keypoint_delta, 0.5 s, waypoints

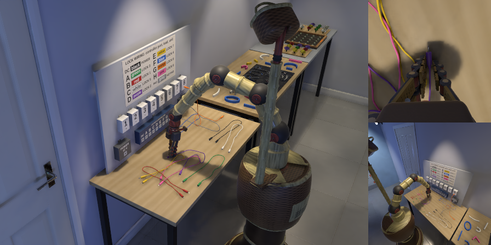R -64 1429 1879, -9 99 -6, -55 0 84, 14. Base. Camera 1453, 1 54 84, 100 -1 0

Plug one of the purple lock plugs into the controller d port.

R501504499492499512507499490 B500500500
